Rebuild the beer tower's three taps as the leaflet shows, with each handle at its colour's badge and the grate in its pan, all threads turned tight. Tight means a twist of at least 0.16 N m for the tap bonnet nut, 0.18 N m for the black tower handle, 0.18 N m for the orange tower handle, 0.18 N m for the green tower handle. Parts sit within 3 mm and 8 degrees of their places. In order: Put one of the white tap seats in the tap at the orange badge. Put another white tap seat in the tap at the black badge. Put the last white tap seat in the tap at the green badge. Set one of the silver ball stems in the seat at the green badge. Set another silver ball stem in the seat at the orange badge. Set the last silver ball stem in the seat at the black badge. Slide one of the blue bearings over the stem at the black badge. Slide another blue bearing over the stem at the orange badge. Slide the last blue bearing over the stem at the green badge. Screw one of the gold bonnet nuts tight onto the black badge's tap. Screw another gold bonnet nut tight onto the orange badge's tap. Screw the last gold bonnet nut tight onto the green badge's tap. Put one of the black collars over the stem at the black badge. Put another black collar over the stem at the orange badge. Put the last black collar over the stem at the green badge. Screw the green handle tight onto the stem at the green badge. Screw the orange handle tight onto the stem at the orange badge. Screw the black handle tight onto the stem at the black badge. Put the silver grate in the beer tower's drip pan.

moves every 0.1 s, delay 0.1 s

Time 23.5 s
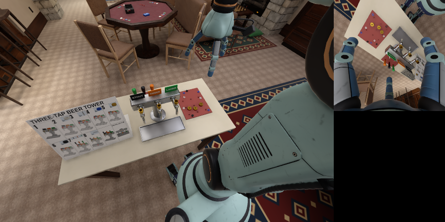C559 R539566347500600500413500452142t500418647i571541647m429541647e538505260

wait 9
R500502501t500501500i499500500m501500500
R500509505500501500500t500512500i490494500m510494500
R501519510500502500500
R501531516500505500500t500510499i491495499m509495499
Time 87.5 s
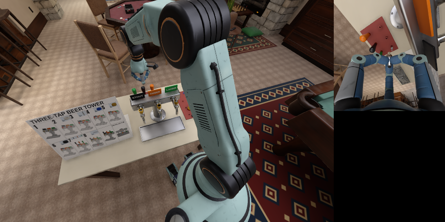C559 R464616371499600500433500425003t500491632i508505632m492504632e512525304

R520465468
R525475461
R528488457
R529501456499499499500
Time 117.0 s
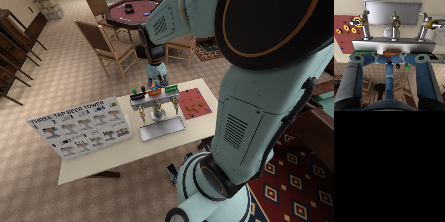C559 R486608348500600500402500519010t500487632i512506632m489507632e529510282

R465503461
R467508463499501501500
R470512468
R480516478
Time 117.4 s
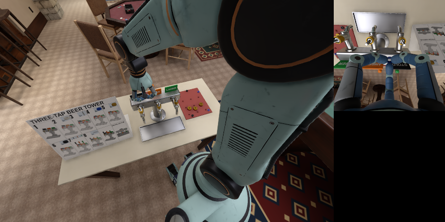C559 R471609332501600500402501521010t500487632i512506632m489507632e527509278

R490515490
R496510496m503498498
R499505499t500502499i497498498m502498499
hold
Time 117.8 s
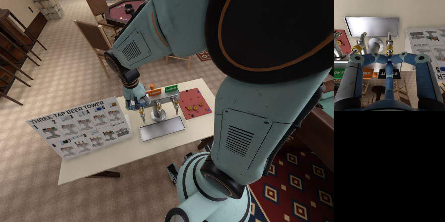C559 R465615326500600500402500521010t500487632i512506632m489507632e524510278

R499501500500501500500
Rt500502498
R500500500500500500500
hold
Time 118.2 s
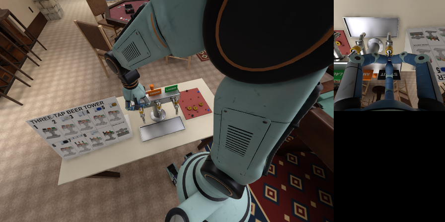C559 R465615325500600500402500522010t500487633i511506632m489506633e524510279

hold
hold
R500501500
R501504499
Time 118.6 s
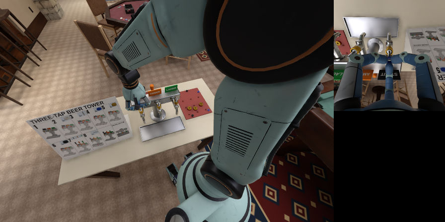C559 R465615325500600500402500521010t500487632i511506632m489506633e524510278

R501506499
R500506500
R500505500
R500506500
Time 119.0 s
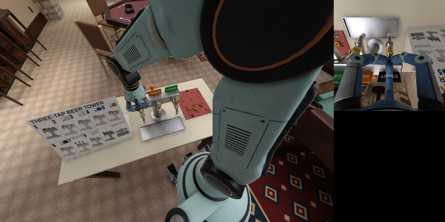C559 R465618325500600500402500521010t500487632i511506632m489506633e523510279

R500506500
R500506500
R500505500
R500505500
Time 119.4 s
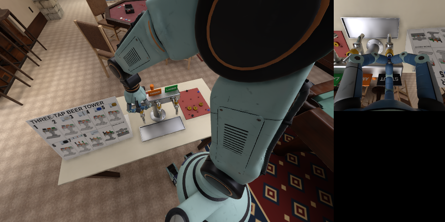C559 R465620325500600500402500521010t500487632i511506632m489506633e522511280

R500505500
R500506500
R500506500
R500506500
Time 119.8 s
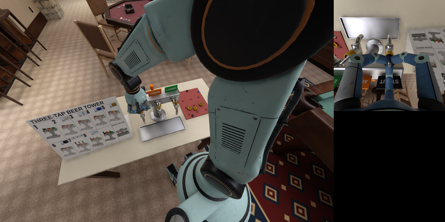C559 R465623325500600500402500521010t500487632i511506632m489506633e521511281

R500505500
R500503500
R500502500
R501503500
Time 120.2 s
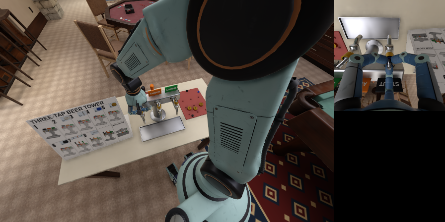C559 R465624325500600500402500521010t500487632i511506632m489506633e521512281

R500500500
hold
hold
Rt500502499m503499498
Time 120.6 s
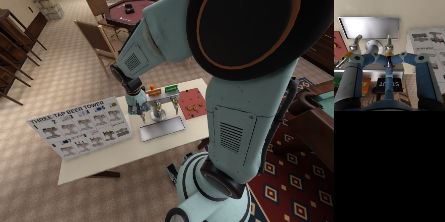C559 R465624325500600500402500521010t500487632i511506632m489506633e521512281

hold
hold
R501499500
Rt500501499i499499499m501500499
